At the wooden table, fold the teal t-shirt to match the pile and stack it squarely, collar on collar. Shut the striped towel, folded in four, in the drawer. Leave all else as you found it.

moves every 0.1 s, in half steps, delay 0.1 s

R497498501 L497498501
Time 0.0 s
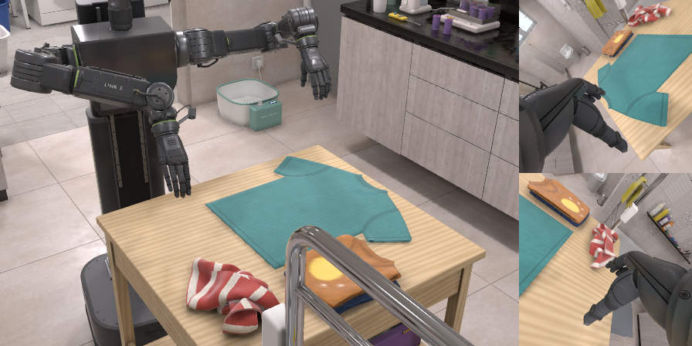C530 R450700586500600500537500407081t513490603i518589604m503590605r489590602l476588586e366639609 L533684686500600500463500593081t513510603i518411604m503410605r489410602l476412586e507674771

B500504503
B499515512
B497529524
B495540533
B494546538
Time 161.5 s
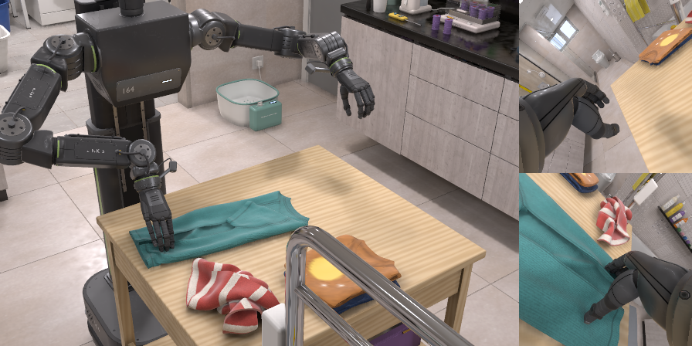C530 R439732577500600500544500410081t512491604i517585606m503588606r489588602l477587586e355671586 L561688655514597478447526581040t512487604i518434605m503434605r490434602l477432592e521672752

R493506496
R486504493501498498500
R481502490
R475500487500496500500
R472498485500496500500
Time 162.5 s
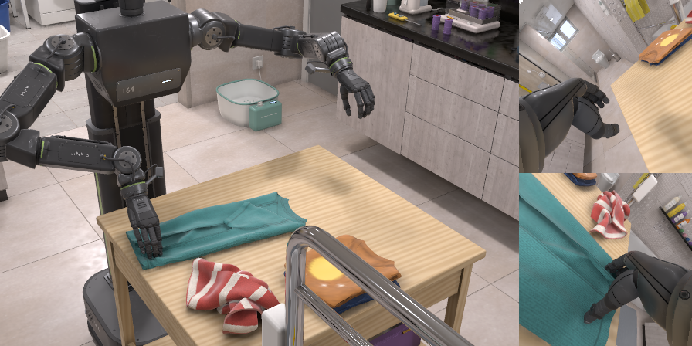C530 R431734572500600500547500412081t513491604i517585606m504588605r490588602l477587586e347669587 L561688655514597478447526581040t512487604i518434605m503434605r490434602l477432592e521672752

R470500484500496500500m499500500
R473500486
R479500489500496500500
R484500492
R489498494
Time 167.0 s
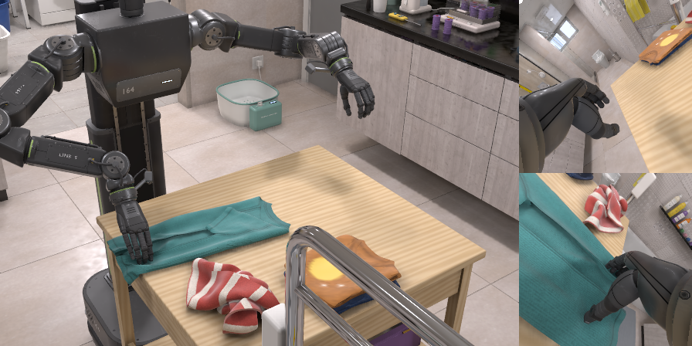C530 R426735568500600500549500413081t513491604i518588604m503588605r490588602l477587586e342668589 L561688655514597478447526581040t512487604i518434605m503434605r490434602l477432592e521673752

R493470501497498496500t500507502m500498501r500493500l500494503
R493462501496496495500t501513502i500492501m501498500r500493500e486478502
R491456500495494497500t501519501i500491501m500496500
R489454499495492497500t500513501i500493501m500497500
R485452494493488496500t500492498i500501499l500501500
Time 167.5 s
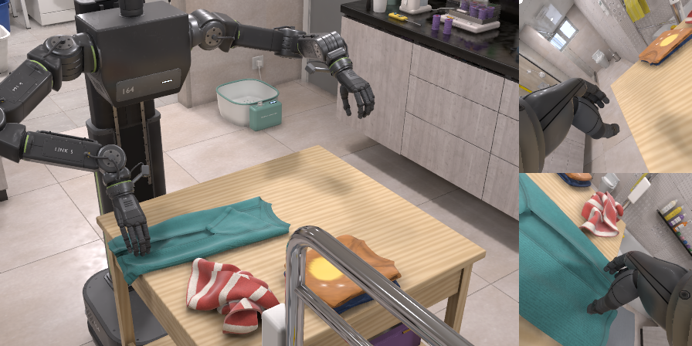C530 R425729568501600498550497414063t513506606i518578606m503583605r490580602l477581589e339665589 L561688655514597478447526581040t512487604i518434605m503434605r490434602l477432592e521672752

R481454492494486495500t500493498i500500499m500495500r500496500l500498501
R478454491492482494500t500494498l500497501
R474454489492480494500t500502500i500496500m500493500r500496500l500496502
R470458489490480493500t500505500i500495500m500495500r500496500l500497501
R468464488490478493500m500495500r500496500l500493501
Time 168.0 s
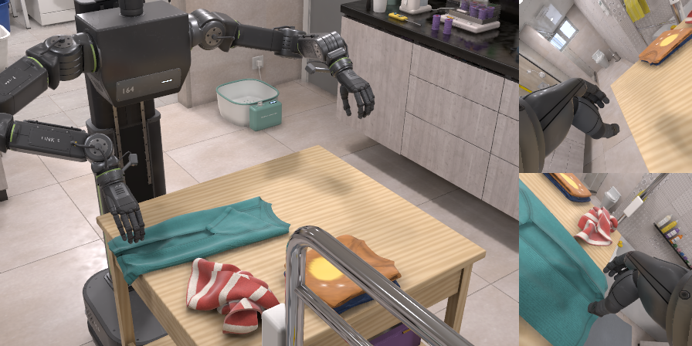C530 R422720566505600493559492419060t513504604i518575605m503577605r490576602l477578591e332660592 L561688655514597478447526581040t512487604i518434605m503434605r490434602l477432592e521672752

R469470486492478494500i500496500m500495500r500496500
R471476487494478495500t500504500i500496500m500495500r500495500l500495500
R474480489494482495500t500503500i500498500m500499500
R478484491494484495500t500509500i500496500m500498500
Rt500501500i500499500m500499500
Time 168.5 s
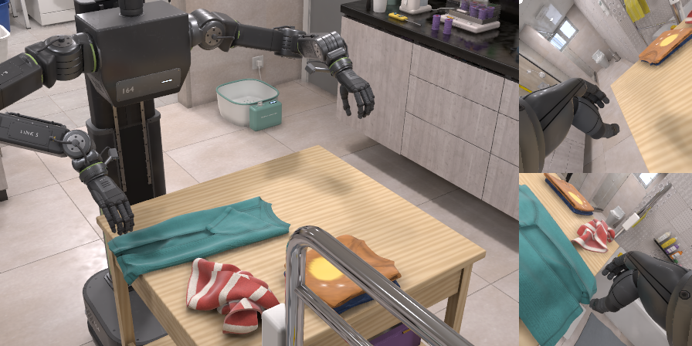C530 R417714563510599489569485429047t513510605i518569605m503569605r490569602l477570592e323656597 L561688655514597478447526581040t512487604i518434605m503434605r490434602l477432592e521672752

Rt500507499i500495499m500496499
R496498498t500497500i500501500m500499500
Ri500501500
hold
hold
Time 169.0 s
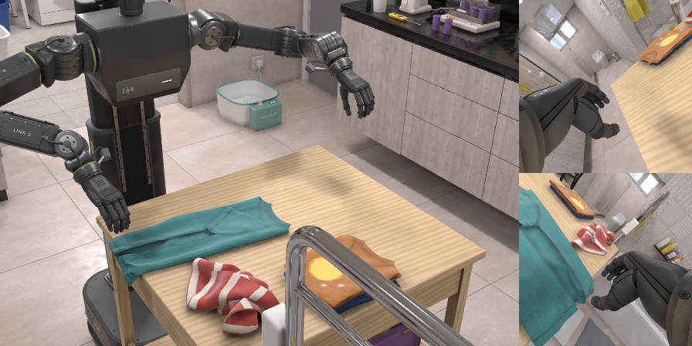C530 R415713562513598488572482433042t513513604i518567605m503567605r490569602l477569592e321656598 L561688655514597478447526581040t512487604i518434605m503434605r490434602l477432592e521672752

hold
R499500502502498501500
R499504502503496504500
R500510500503490508500e510508494
R503518499504484514500e514516491
R504526500509478518500e519528490
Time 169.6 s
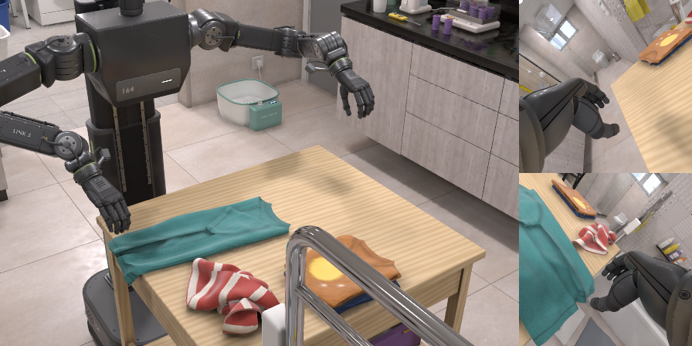C530 R415714562511599489574484434044t513511605i518567605m503568605r490569602l477569592e321656598 L561688655514597478447526581040t512487604i518434605m503434605r490434602l477432592e521672752

R508532506512470520500e522536489
R511534510516462517500e523546492
R513536518519454512500e525558495
R515536524523446503500e524568501
R516532529524442492500e520574508
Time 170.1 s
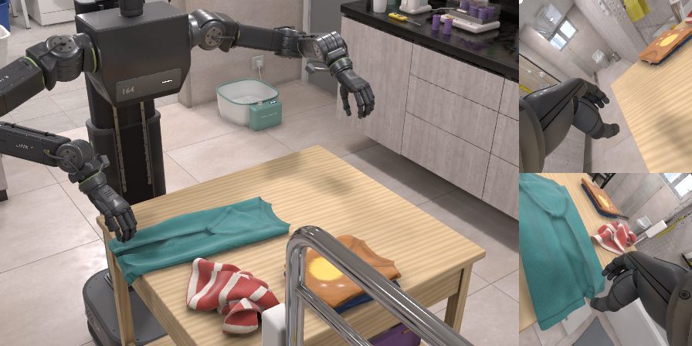C530 R417720563500600498587499451044t513511605i518567605m503568605r490569602l477569592e325663596 L561688655514597478447526581040t512487604i518434605m503434605r490434602l477432592e521673752

R515526528526440477500e517584520
R509518525524440463500e511588531
R500512518518446448500e504588540
R489504508511456436500e496586550
R475498496502470427500e490580558
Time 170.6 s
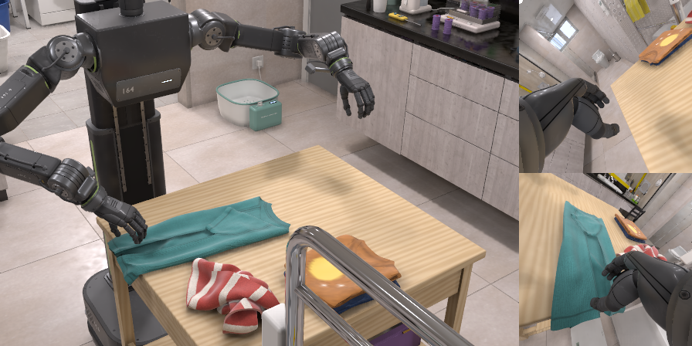C530 R420725569512598517599490489044t513511605i518567605m503568605r490569602l477569592e328679600 L561688655514597478447526581040t512487604i518434605m503434605r490434602l477432592e521672752

R459494483494484422500e486572565
R445492471485498425500
R434492466482508432500
R431494464479516441500e483542559
R432496466479518453500e484532548
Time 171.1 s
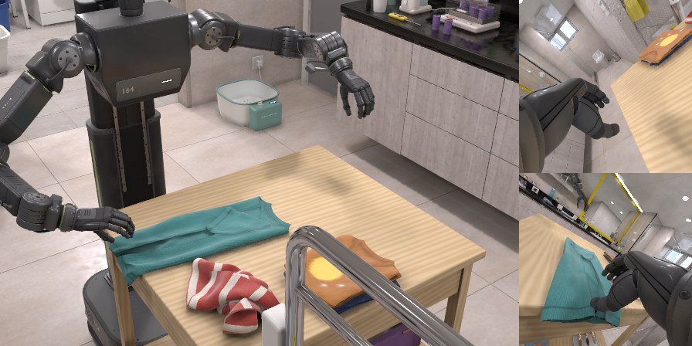C530 R414723566555582517583444502044t513511605i518567605m503568605r490569602l477569592e325693612 L561688655514597478447526581040t512487604i518434605m503434605r490434602l477432592e521672752

R442498472482518466500e487522538
R458498480486514479500e491514525
Re497506514
R490500497496504495500
hold
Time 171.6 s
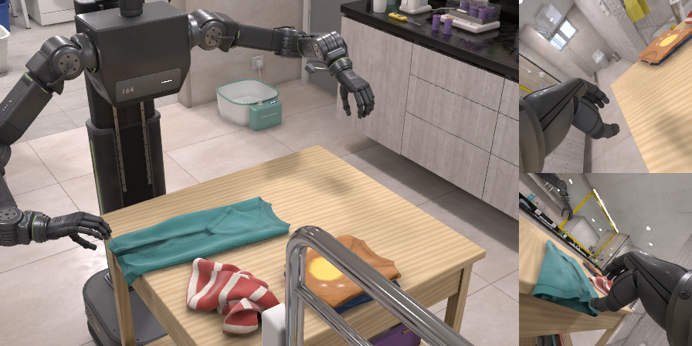C530 R404723560574567502567426501044t513511605i518567605m503568605r490569602l477569592e322697620 L561688655514597478447526581040t512487604i518434605m503434605r490434602l477432592e521672752

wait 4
R499498502
hold
R501498503
hold
hold
hold
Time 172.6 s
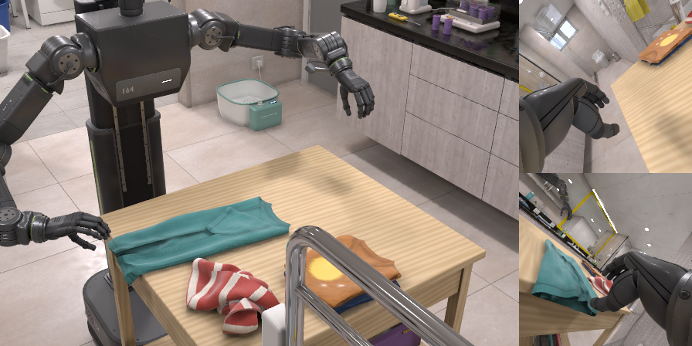C530 R404723560574567501567426501044t513511605i518567605m503568605r490569602l477569592e323697621 L561688655514597478447526581040t512487604i518434605m503434605r490434602l477432592e521672752

R499508502
R501518503501498498500
R503530504499496497500
R505540503500496496500
R507544504500496496500
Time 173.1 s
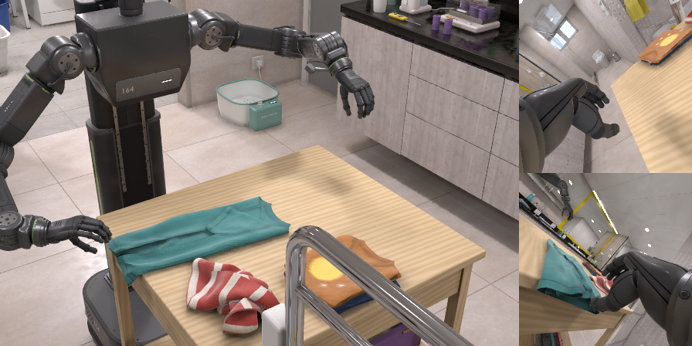C530 R404726560575566502566425502044t513511605i518567605m503568605r490569602l477569592e324699621 L561688655514597478447526581040t512487604i518434605m503434605r490434602l477432592e521672752

R507546504500496496500
R507542504
R504534505499498497500
R503522504
hold
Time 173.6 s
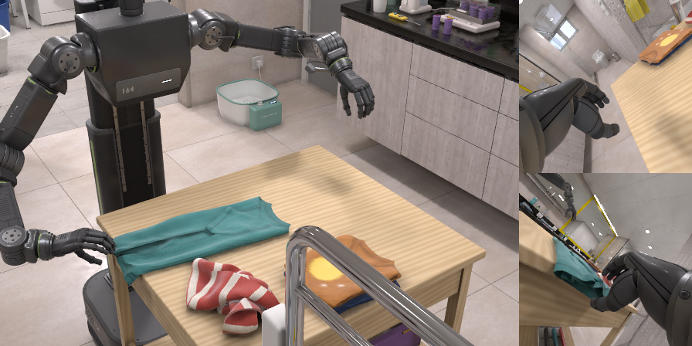C530 R406734561576564504564424503044t513511605i518567605m503568605r490569602l477569592e330703620 L561688655514597478447526581040t512487604i518434605m503434605r490434602l477432592e521672752

hold
hold
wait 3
R497502501500502491500t500497500i500503500m500502500r500502500l500503500
R497506501500504482500
R499512502501506471500t500495500i500505500m500505500r500504500l500504500e529526509
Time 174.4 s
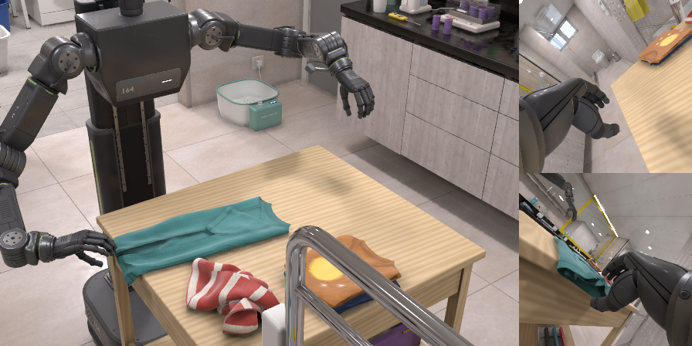C530 R406735561577564504563423503045t513511605i518568605m503568605r490569602l477570592e331704621 L561688655514597478447526581040t512487604i518434605m503434605r490434602l477432592e521672752

R503514504501506464500t500498500i500502500m500502500r500502500l500502500
R505516503502508462500t500496500i500504500m500504500r500504500l500503500
R510514503502508462500m500503500
R514510503501506471500l500502500
R520508506500504482500
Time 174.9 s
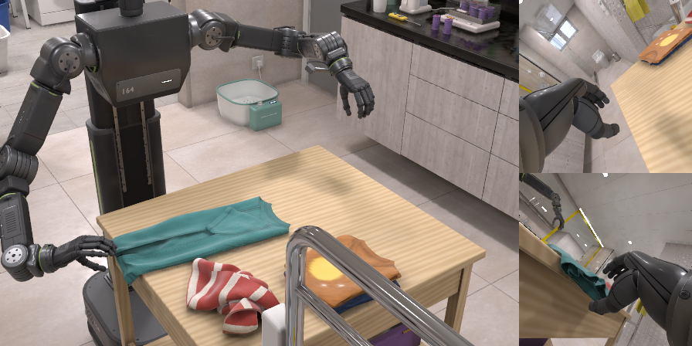C530 R407737561589545500545411500056t513505605i518574605m503573605r490574603l476576591e339710622 L561688655514597478447526581040t512487604i518434605m503434605r490434602l477432592e521672752

R527504505
R531500505
R536500505
R537500506
R535498507
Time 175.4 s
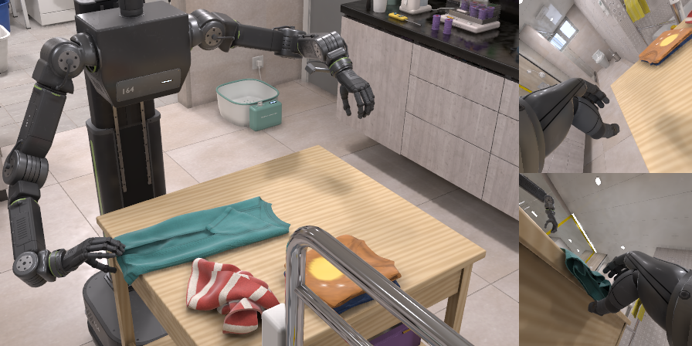C530 R412738561593538499538407499057t513505605i518574605m503574605r490575602l477575592e344713623 L561688655514597478447526581040t512487604i518434605m503434605r490434602l477432592e521672752

R530498507
R520498504
hold
hold
hold
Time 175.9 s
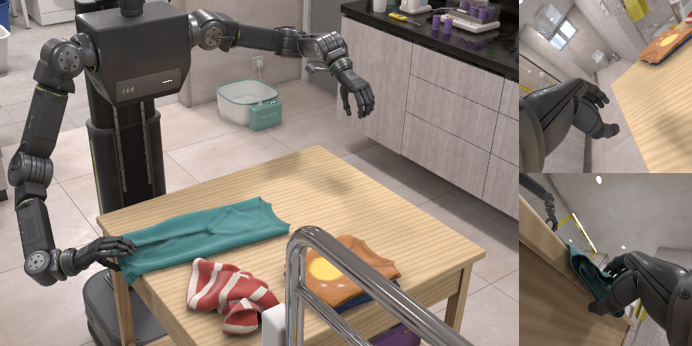C530 R418738562593538499538407499057t513505605i518574605m503574605r490575602l477575592e347714624 L561688655514597478447526581040t512487604i518434605m503434605r490434602l477432592e521672752

hold
R497494501t500503500i500498500m500499500r500498500l500499500
R496490503t500509500i500495500m500498500r500496500l500497500
R495486502t500504500i500496500m500496500
R495484502t500506500i500496500m500497500r500494500l500496499
R496486500t500501500r500498500l499503499
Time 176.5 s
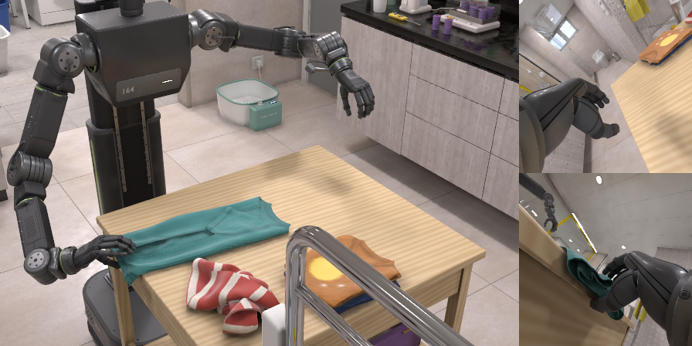C530 R418737562593538499538407499048t513510605i518570605m503572605r490571602l477570593e346714624 L561688655514597478447526581040t512487604i518434605m503434605r490434602l477432592e521672752

R496488500t500503500i500495500m500495500r500495500l499501499
R494490499m500495500l500498499
R493492501t500504500i500495500m500495500r500495500l500497500
R493494501t500501500i500499500m500499500r500496500l500496500
Rt500507499i500496500m500498500r500495500l500494500
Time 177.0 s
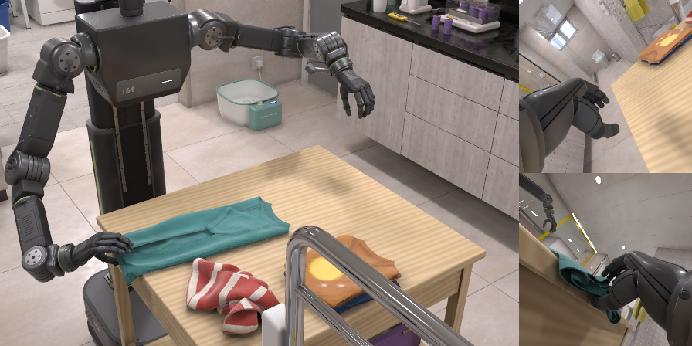C530 R417735562593538499538407499038t513514605i518564605m503566605r490564603l477568592e345714624 L561688655514597478447526581040t512487604i518434605m503434605r490434602l477432592e521672752

Rt500501500i500498500m500497500r500499500l500499500
R497498501t500506499i500496499r500496500l500496500
Rt501511498i500493499m500496499r500496500l500495500
Rt500499500i500501500m500499500r500499500l500497500
R497500501t500505499i500497500m500497499r500497500l500496500
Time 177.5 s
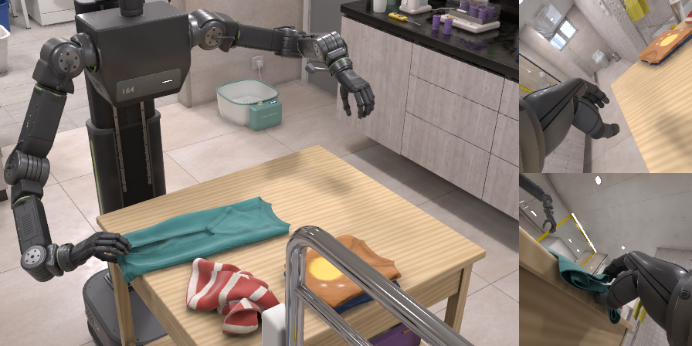C530 R417734562593538499538407499024t513523603i518558605m503562605r490559603l477561592e344714624 L561688655514597478447526581040t512487604i518434605m503434605r490434602l477432592e521672752

Rt500507499i500496500m500496500r500496500l500496500
R497500501t501515496i500491498m500495499
Rt499496501i500500501m500500501r500501500l500501500
R495498502t499497501i500501500m500500501r500499500l500499500e495496497
Rt500501500i500499500m500499500r500497500l500497500e495496497
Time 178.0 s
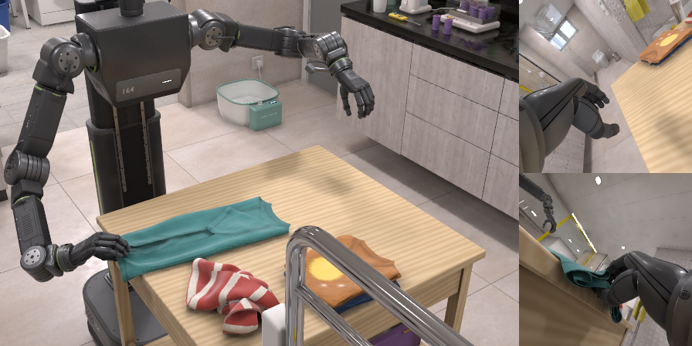C530 R417734562593538499538407499016t513528603i518555605m503558605r490556603l477558592e344714624 L561688655514597478447526581040t512487604i518434605m503434605r490434602l477432592e521672752

Rt501513496i500493498m500496498
R497502501t502518494i499490498m500494498l500497500
R497502501t501512496r500498500
Rt501505499i500496499r500498500l500497500
Rt500500501i500498500m500499501r500497500
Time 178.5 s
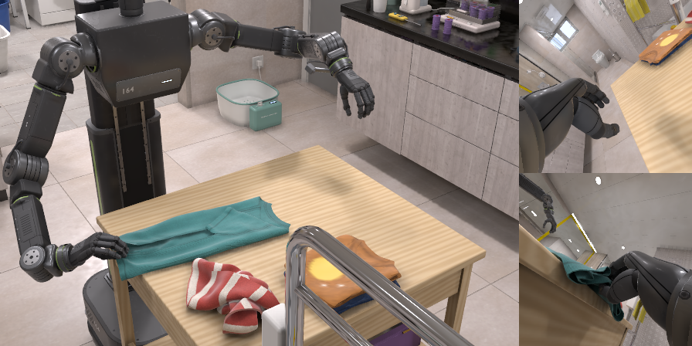C530 R416735562593538499538407499001t513538600i517549604m503553604r490552603l477554592e344713624 L561688655514597478447526581040t512487604i518434605m503434605r490434602l477432592e521672752

Rt500497502i500499500l500497500
Rt500496502r500497499
Rt500496502l500498500
Rt500496501i500500501r500498500l500498500
Ri500501501
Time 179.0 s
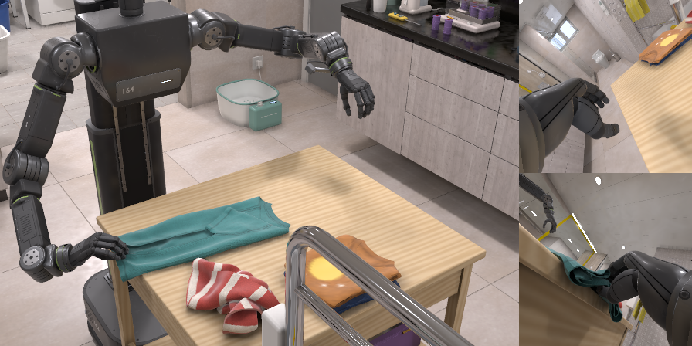C530 R416735562593538499538407499005t513534603i517549604m503552605r490548602l476550592e344713624 L561688655514597478447526581040t512487604i518434605m503434605r490434602l477432592e521672752

Rt499497501r500499500
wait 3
R497500501499500502500
Rt500501501i500498501m500499501r500498500l500496500
R497500501500500504500t500503501i500496501m500496501r500495500l500494500
R496500503500500504500t500504500i500494500l501494499
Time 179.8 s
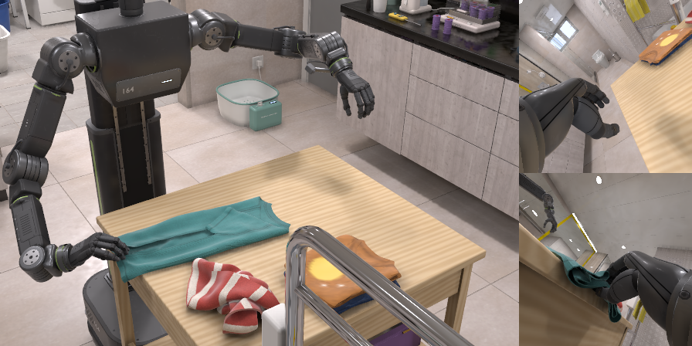C530 R416735562592538499538408499008t513530605i517549606m503552605r490546602l476547592e343713624 L561688655514597478447526581040t512487604i518434605m503434605r490434602l477432592e521672752

R497500501500500504500t500506500i500492499m500495500r500495500l501494499
Rt500506500i500493499m500494500r500495500
Rt500507499i500493498m500494499
Rt500505499m500493499
Rt500504499i500497499m500493499
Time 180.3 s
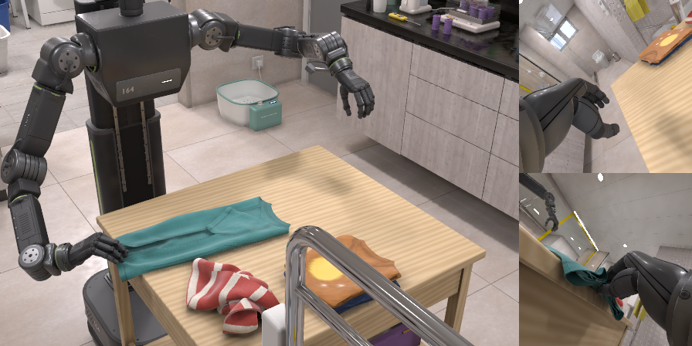C530 R416735562591541499541409499001t512532606i518544606m503546606r490539602l477540591e342713624 L561688655514597478447526581040t512487604i518434605m503434605r490434602l477432592e521672752

Rm500492499
Rt501511497i499494498m501497498
Rt502520493i499489496m501495496
Rt503528489i498485494m501493495
Rt503530487i498484493
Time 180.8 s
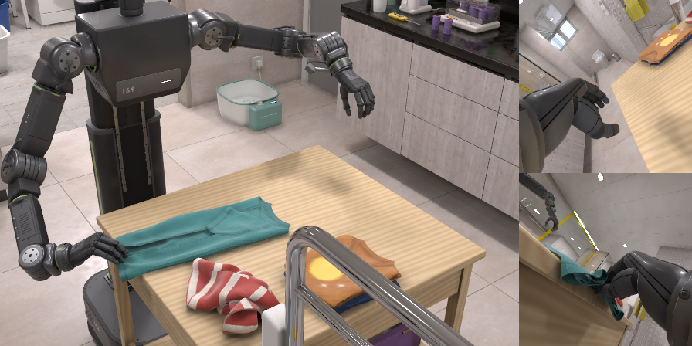C530 R416735562591541499541409499000t513532606i518543606m503545607r490538602l477540591e342713624 L561688655514597478447526581040t512487604i518434605m503434605r490434602l477432592e521672752

Rm501491495
Rt502527488i494486494
hold
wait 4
R497492501499500502500
R497486501497500505500
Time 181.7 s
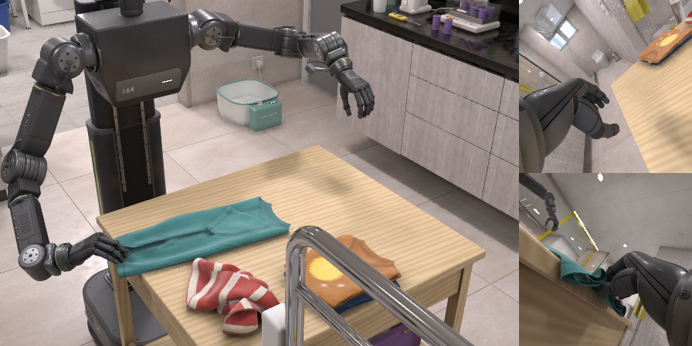C530 R416735562591541499541409499000t513535606i521543606m504544606r490538602l477540591e342713624 L561688655514597478447526581040t512487604i518434605m503434605r490434602l477432592e521672752

R496478500495500509500
R496472500493500512500
R496464500493500514500
R494458499492500516500
R491452500490500519500e450468492
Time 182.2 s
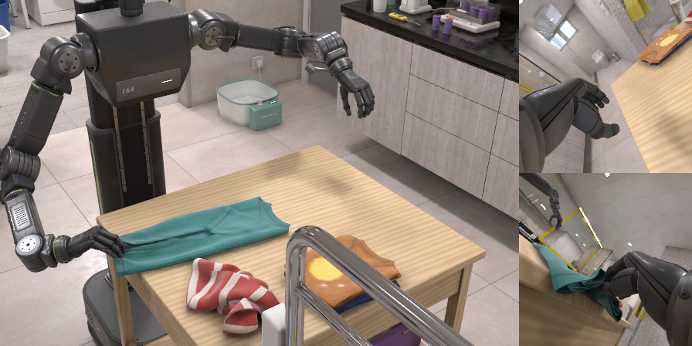C530 R415730562588547497547412503000t513535606i521543606m504544606r490538602l477540591e338711624 L561688655514597478447526581040t512487604i518434605m503434605r490434602l477432592e521672752

R489446499488500523500e446460487
R489438499487500525500e441450483
R488432498486500527500
R488424498484500530500
R486422497483500532500
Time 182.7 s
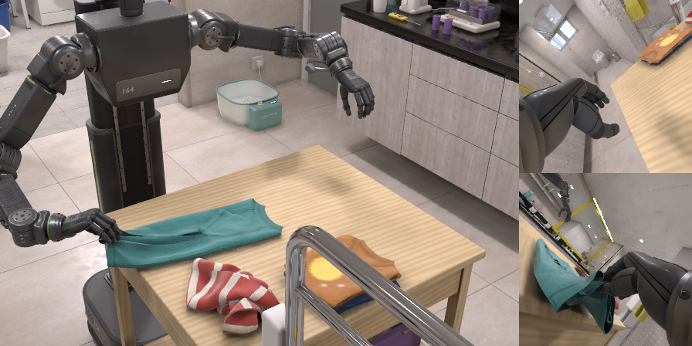C530 R413720561579561492562422510000t513535606i521543606m504544606r490538602l477540591e327703622 L561688655514597478447526581040t512487604i518434605m503434605r490434602l477432592e521672752

R482420495483500532500
R480420494483500532500
R480422494483500532500e453400464
R479428493483500532500e459396467
R478436491484500530500
